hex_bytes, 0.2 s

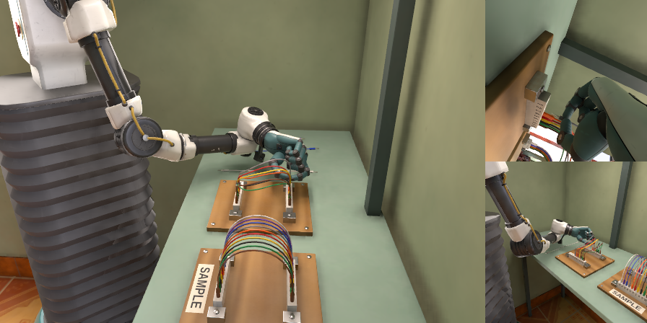R 108 451 831, -10 30 -95, 99 0 -10, 0, tips 17 38 106, 19 52 109, 7 45 62, -10 43 56, -22 42 51. Base. Camera 513, 0 44 90, 100 1 0

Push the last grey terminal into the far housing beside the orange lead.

8427FD8248097F47F4FF0800800800800800800800800800800800800800800800800800800
